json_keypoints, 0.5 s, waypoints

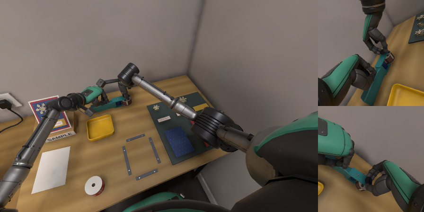R 622 -68 65, 1 0 -100, 100 4 1, 17, tips 16 30 124, 24 63 125, 7 61 126, -10 40 61, -21 40 55. L 620 37 52, 26 -25 -93, -67 65 -36, 0, tips 16 -43 117, 25 -51 126, 4 -41 120, -10 -42 60, -22 -40 55. Base. Camera 104 -31 558, 59 -26 -76, -37 -93 3
{"right": {"points": [620.2, -67.8, 185.0, 603.1, -68.4, 64.7, 640.0, -66.8, 65.2], "thumb": [15.7, 30.1, 124.2], "index": [24.3, 63.0, 125.3], "middle": [6.6, 61.0, 125.6], "ring": [-9.8, 40.1, 61.2], "little": [-20.7, 40.1, 55.1]}, "left": {"points": [587.8, 66.9, 164.2, 612.9, 43.3, 48.8, 626.2, 30.3, 56.1], "thumb": [16.1, -42.8, 117.3], "index": [24.8, -51.3, 126.1], "middle": [4.4, -41.0, 119.6], "ring": [-9.6, -41.6, 60.4], "little": [-21.6, -40.3, 54.8]}, "base": [0.0, 0.0, 0.000]}

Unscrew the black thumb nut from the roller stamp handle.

{"right": {"points": [623.7, -68.4, 185.1, 618.4, -76.3, 65.0, 632.2, -59.1, 65.3], "thumb": [16.8, 47.0, 118.7], "index": [22.7, 53.8, 122.4], "middle": [5.8, 52.1, 121.8], "ring": [-9.8, 40.6, 57.7], "little": [-20.7, 40.1, 52.8]}, "left": {"points": [588.6, 66.4, 139.8, 610.6, 44.7, 23.4, 624.1, 31.5, 30.1], "thumb": [12.3, -38.5, 119.1], "index": [23.7, -48.3, 125.0], "middle": [0.7, -52.4, 127.6], "little": [-20.9, -40.4, 54.2]}, "base": [-0.1, 0.1, 0.000]}
